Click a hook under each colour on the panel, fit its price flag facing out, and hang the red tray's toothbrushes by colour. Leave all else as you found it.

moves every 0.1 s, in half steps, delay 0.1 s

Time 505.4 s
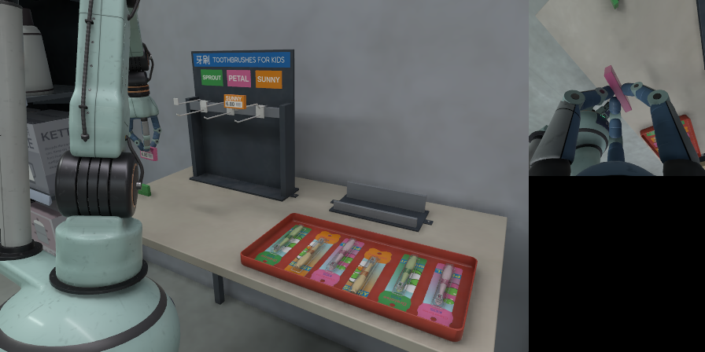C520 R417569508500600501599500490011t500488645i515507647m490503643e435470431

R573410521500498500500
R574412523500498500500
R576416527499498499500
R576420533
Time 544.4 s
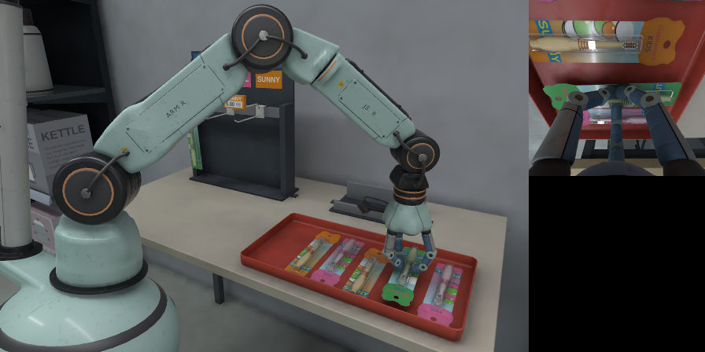C520 R572613413501600501589499546013t500490646i507502646m477513647e501499414

R440458564502470486500
R428464575504464481500
R421470579505460480500
R418474582503458479500
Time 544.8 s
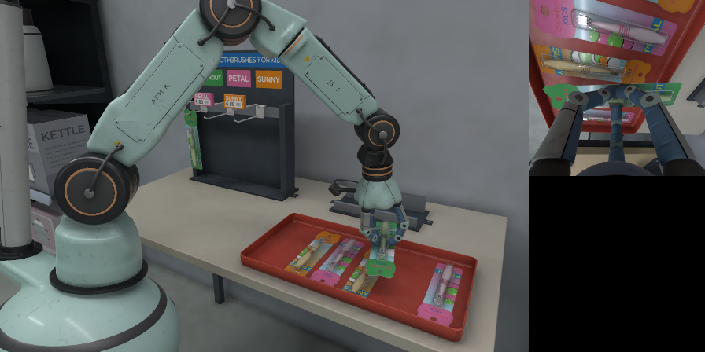C520 R560604426511599504577489563013t500490646i507502646m477513647e486486419

R419480584501456479500
R419484584501456479500
R418486585501454476500
R417488584501452476500i495499498
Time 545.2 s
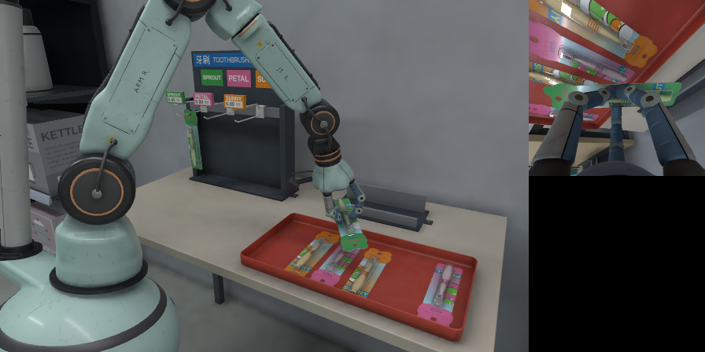C520 R543600445525596511549477584013t500490646i507502646m477513647e469476423

R418492582499452477500
R418494585498450476500
R420496586498450476500
R417496586498450473500
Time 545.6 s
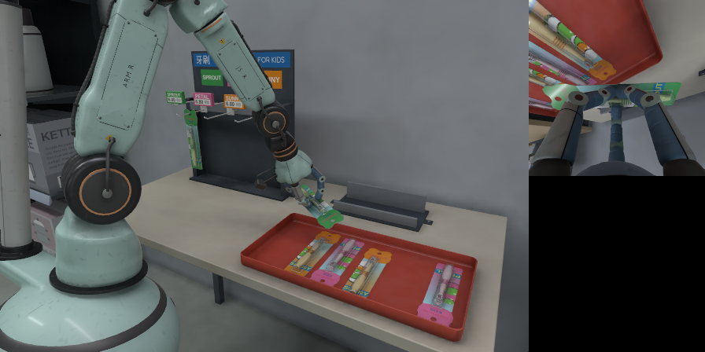C520 R526598463537590521511473596013t500490646i507502646m477513647e456472424

R415496585498450473500
R415498585495452473500
R411498587495450470500
R411498581496450469500
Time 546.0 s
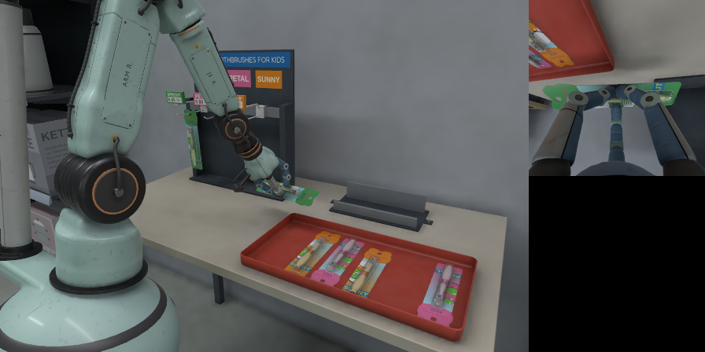C520 R508597481545583534469478593013t500490646i507502646m477513647e450471426

R408498578496448466500
R409500571495450465500
R406500568494452462500
R403496563494454459500
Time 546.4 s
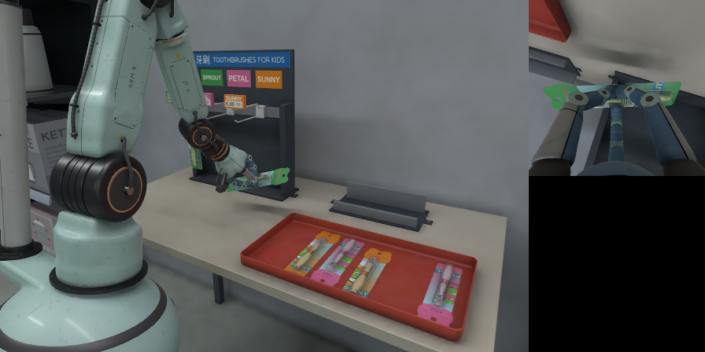C520 R489597498549572549433495574013t500490646i507502646m477513647e447472433

R397494560493452455500
R396492556493454452500
R397488549495456449500
R394482543498460446500
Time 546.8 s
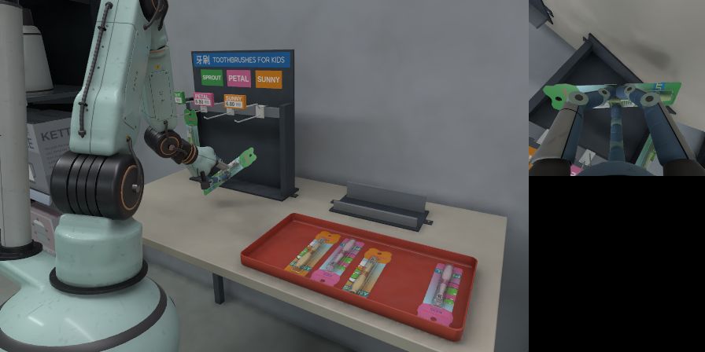C520 R467595512552559562415525547013t500490646i507502646m477513647e440476444

R394478541499464445500
R397474540501468443500
R401468542505474442500
R405464546509480443500
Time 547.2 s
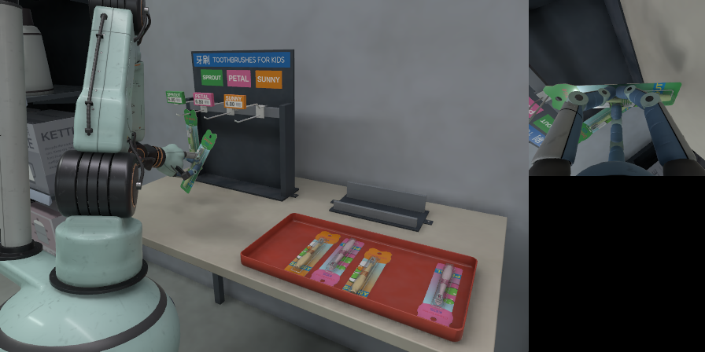C520 R444590522553537576424561523013t500490646i507502646m477513647e427482455

R414464548514488447500
R428466545515494457500
R450474536513500471500
R470482524509502481500
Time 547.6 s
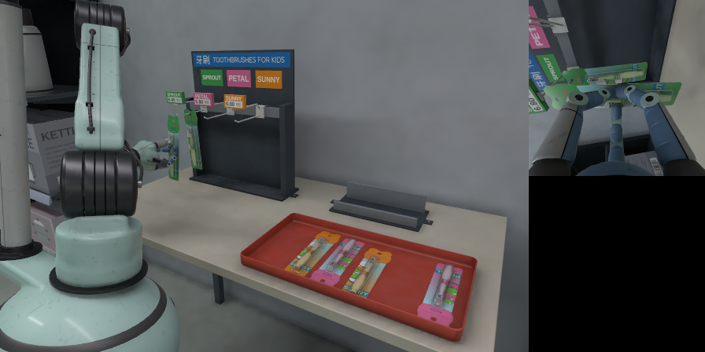C520 R425581532554510584450584522013t500490646i507502646m477513647e413491463

R486492512505500491500
R496498504503500497500
R501500501
hold
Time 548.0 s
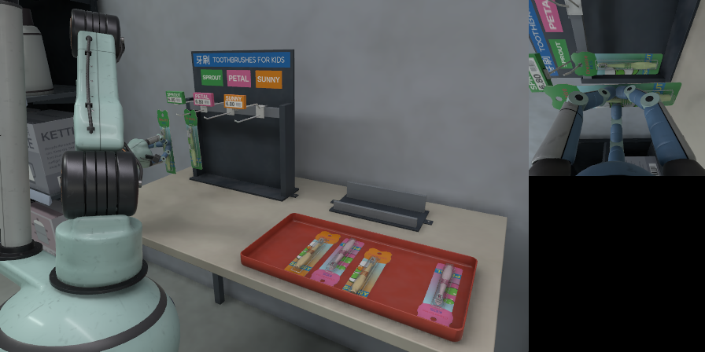C520 R421578535555502583458587526013t500490646i507502646m477513647e410495465

hold
hold
R508498500501498501500
R518496501
R528496502501498501500
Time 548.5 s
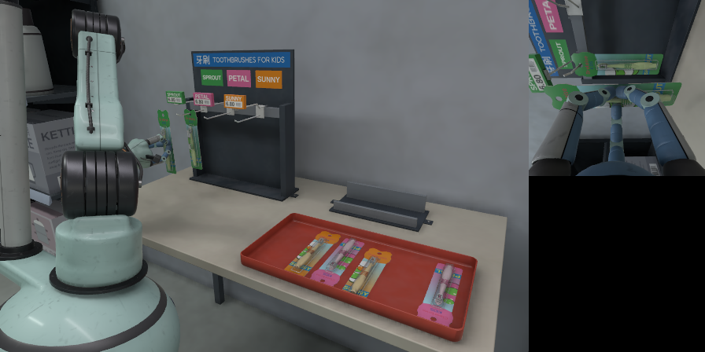C520 R422578535555501584457587527013t500490646i507502646m477513647e410495466

R534496504502496504500
R531498507
R526500510501498501500
R519506515
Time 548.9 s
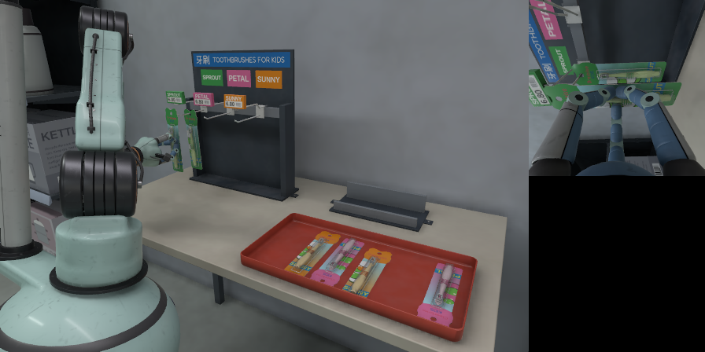C520 R428577536553502585455585527013t500490646i507502646m477513647e415493465

R513510518
R512510519
R512508519
R513508518
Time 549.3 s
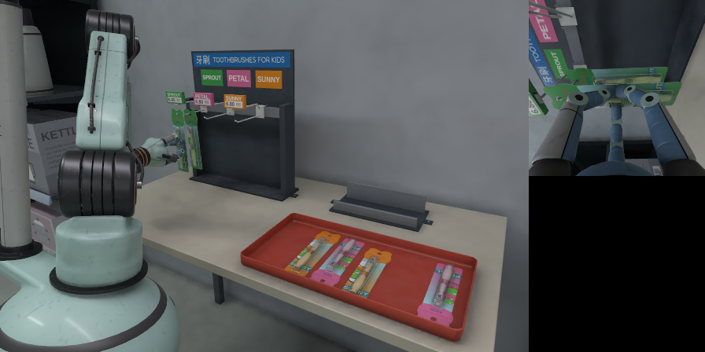C520 R432579540553501585455585527013t500490646i507502646m477513647e418495468

R513506521
R512504519
R510504515
hold
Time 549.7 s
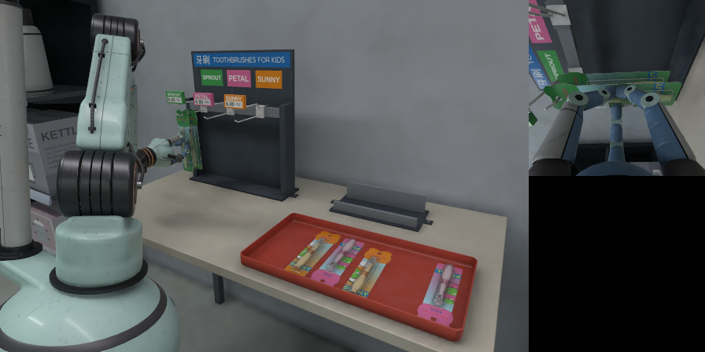C520 R435581544553501585455585527013t500490646i507502646m477513647e420497469

hold
hold
hold
Ri496499498m504497499
R500502500t500501500i499500500m502499500
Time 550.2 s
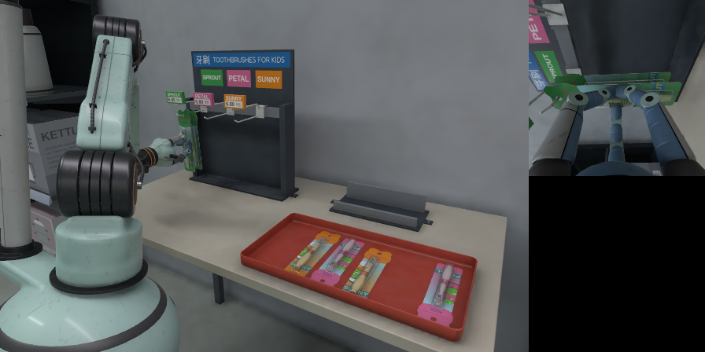C520 R435581545553501585455585527013t500490646i507502646m477513647e420497470

Rt500499500i501501500m499501500
Rt500497500i503502500m498502500
R498500496t500494500i505503500m496503500
R494500492t500480500i521513499m485509499
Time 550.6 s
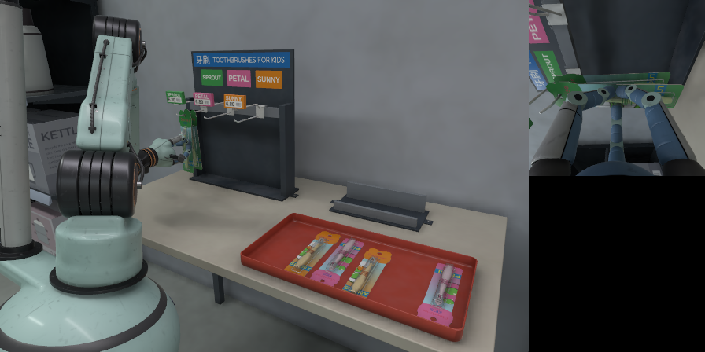C520 R435581545553501585455585527017t500488646i509503646m475514647e420498470

R488500481t500470500i528518500m478513499
R482500470t500475500m484510499
R482500470m494504500
R485498478m503499500
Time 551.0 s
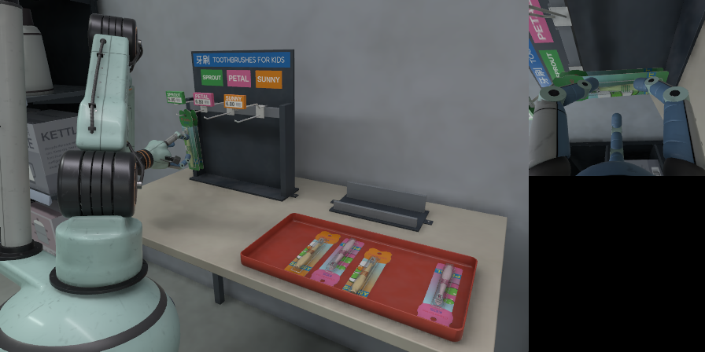C520 R432581540553501585455585526071t500460646i534519646m456525646e418497469

R492500488m506496500
R498500496
hold
Rm502499500
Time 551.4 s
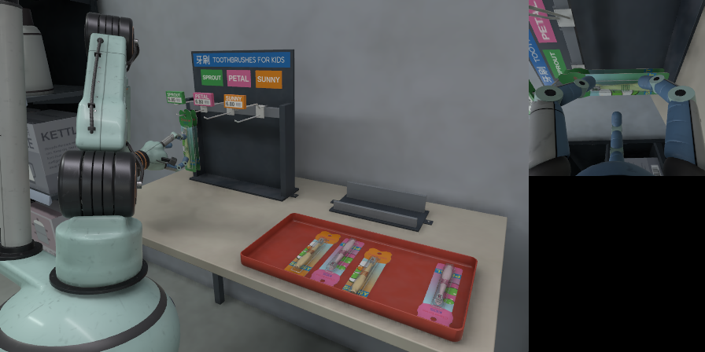C520 R431581538553501585455585527071t500457646i537521646m461522646e417496468

hold
B497499500
B488494500
B474487500
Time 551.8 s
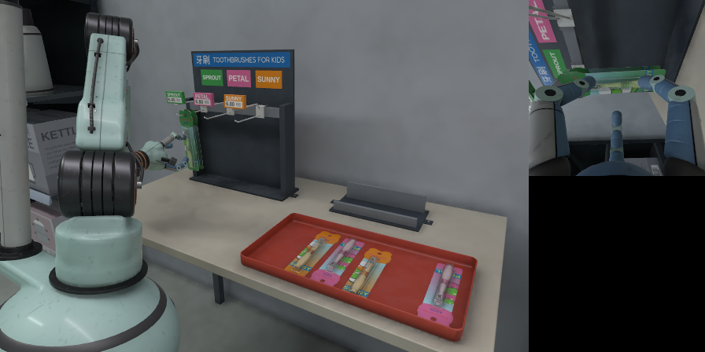C520 R431581537553502585455585526070t500457646i537521646m463521646e416496468

B461481500
B455478501
B457479501
B466483500
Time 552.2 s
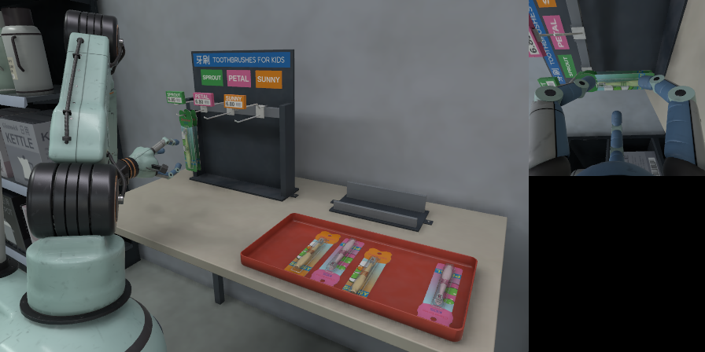C520 R427581516552501585455585527070t500457646i537521646m463521646e413496447

B479490500
hold
hold
hold
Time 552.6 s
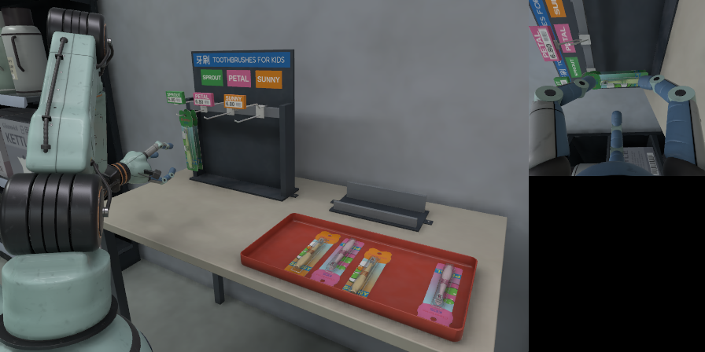C520 R427581510552501585455585527070t500457646i537521646m463521646e413496440

hold
hold
hold
hold
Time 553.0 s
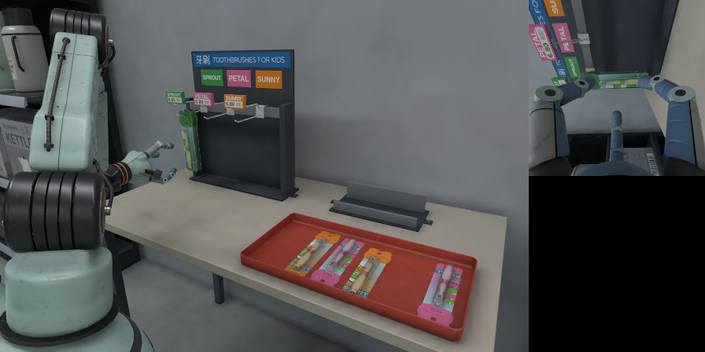C520 R427581511552501585455585527070t500457646i537521646m463521646e413496441

hold
hold
R511502494499500510500
R526504486498500523500
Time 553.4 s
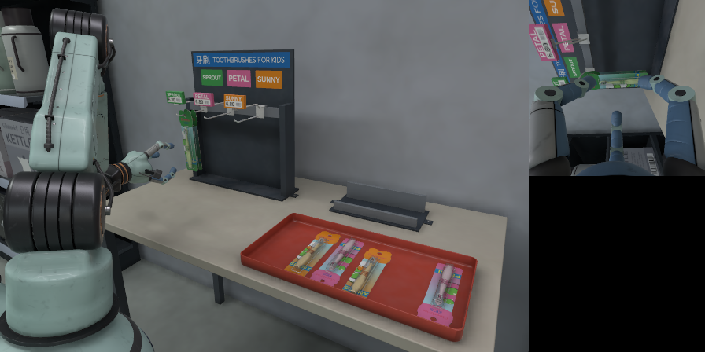C520 R427581510552502585454585526070t500457646i537521646m463521646e413496441

R549506474497502538500
R568508465496504554500
R579510459498510564500
R586510452498516569500
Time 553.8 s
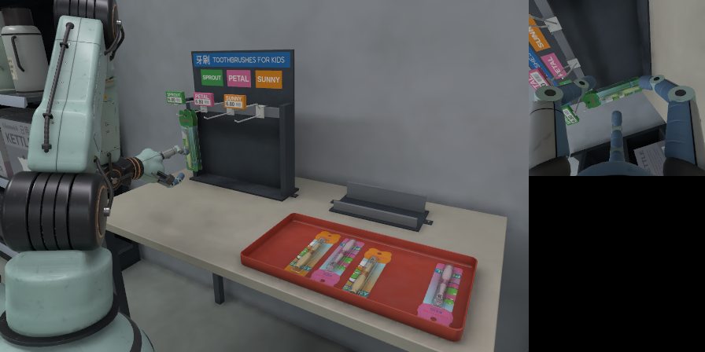C520 R439583504551520584430566527070t500457646i537521646m463521646e421488434

R587512450500524571500
R586512452501528569500
R586512452504534566500
R589512449505538565500
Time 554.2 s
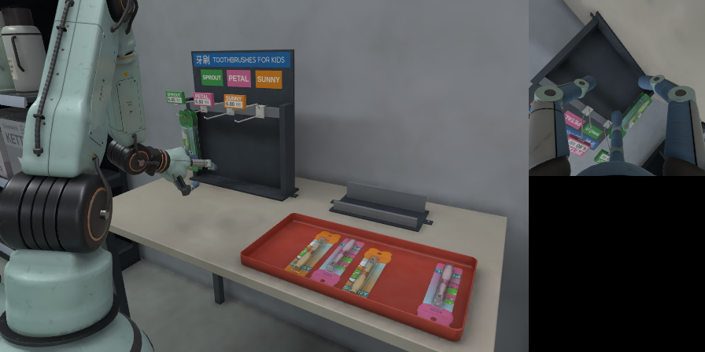C520 R457586493548545575412523542070t500457646i537522646m463521646e434477419

R587512447505542562500
R587512447503546558500
R587512447502548557500
R586514446503550555500
